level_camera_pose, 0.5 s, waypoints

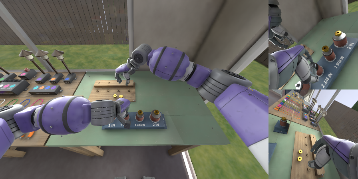R -65 373 396, 0 100 0, -87 0 50, 32, tips 15 24 124, 24 70 125, 7 71 126, -10 41 66. L -47 448 227, 0 100 0, -34 0 -94, 14, tips 17 -26 107, 18 -66 108, 6 -45 63, -10 -42 56. Base. Head 0 48. Camera 527, 0 74 67, 100 0 0
R484593349500600500413500550032t500500500i500500500m500500500r500500500 L488612307500600500466500406014t500500500i500500500m500500500r500500500 B500500500 E500500

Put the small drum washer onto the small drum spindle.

Rr500500499 L488615307500600500466500406000t500497498i500504498
